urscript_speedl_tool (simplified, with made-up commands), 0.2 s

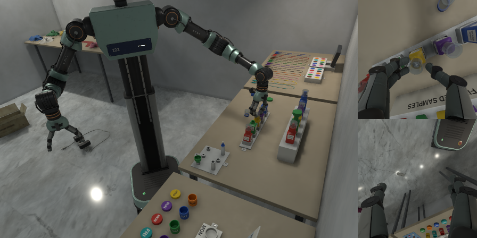R -601 674 894, 0 100 0, 90 0 43, 126, tips 0 -75 146, 12 74 147, -12 74 147. L 384 784 1188, -6 100 -2, 87 6 50, 33, tips 0 26 145, 12 -24 147, -12 -24 146. Base. Camera 897, -5 55 83, 100 9 0

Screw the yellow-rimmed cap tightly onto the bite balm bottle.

right: speedl(in_tool([0.000, 0.000, 0.000, 0.00, 0.00, 0.00]), a=5)
right: rq_move(0)
right: set_thumb([0.000, 0.000, 0.000])
right: set_index([0.000, 0.000, 0.000])
right: set_middle([0.000, 0.000, 0.000])
left: speedl(in_tool([0.003, -0.002, 0.000, 0.03, -0.13, -2.00]), a=5)
left: rq_move(188)
left: set_thumb([0.000, 0.000, 0.000])
left: set_index([0.000, 0.000, 0.000])
left: set_middle([0.000, 0.000, 0.000])
set_base([0.000, 0.000, 0.00])
